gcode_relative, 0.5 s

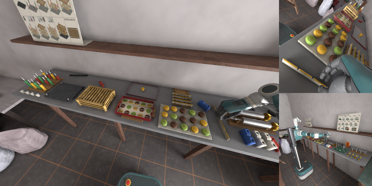R 484 -439 43, -2 -6 -100, 2 100 -6, 13, tips 15 33 124, 23 61 125, 6 60 125, -10 40 66, -21 39 60. Base. Head 9 46. Camera 133 6 542, 69 11 -72, 15 -99 0

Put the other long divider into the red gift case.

G91 G1 X-0.7 Y2.4 Z-19.6 A-0.2 B0.0 C0.0 S12.4
